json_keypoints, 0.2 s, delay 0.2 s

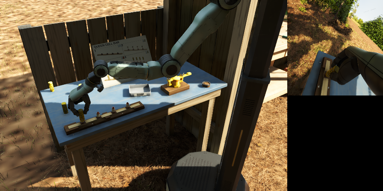R 677 401 936, 3 0 -100, 83 55 3, 17, tips 19 38 148, 30 74 149, 8 74 149, -14 51 67. Base. Camera -4 1171 1641, 33 -78 -53, -93 -38 -2
{"arm": {"points": [672.9, 401.0, 1055.7, 661.6, 391.3, 935.2, 692.1, 411.7, 936.3], "thumb": [19.1, 38.3, 148.1], "index": [30.4, 73.8, 149.3], "middle": [7.5, 74.5, 149.4], "ring": [-13.6, 51.3, 67.4]}, "base": [0.0, 0.0, 0.000]}

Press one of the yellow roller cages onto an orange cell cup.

{"arm": {"points": [673.0, 401.5, 1039.2, 668.2, 396.1, 919.0, 685.7, 407.8, 919.6], "thumb": [22.2, 67.9, 137.1], "index": [28.4, 59.3, 144.3], "middle": [7.5, 59.0, 142.4], "ring": [-13.6, 51.3, 67.0]}, "base": [0.3, 0.0, 0.000]}
